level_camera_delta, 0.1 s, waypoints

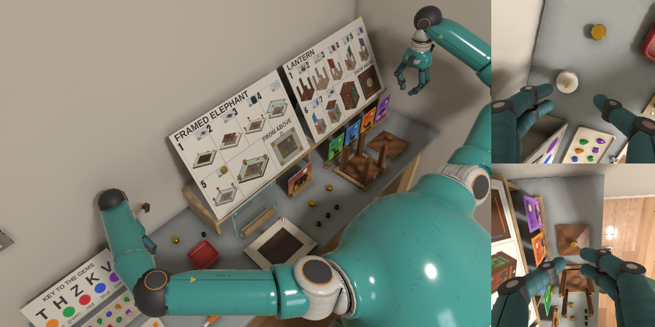R 462 730 966, -1 100 0, 66 1 -75, 17, tips 0 -17 145, 12 16 147, -12 16 147. L -428 902 528, 0 100 1, 85 0 -53, 50, tips 0 34 145, 12 -33 147, -12 -33 147. Base. Camera 975, -9 73 68, 99 12 0

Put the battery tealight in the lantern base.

R500500500500500500499t500500500i500499499m500499499 L495515505500500500499t500500500i500500500m500500500 B500500500
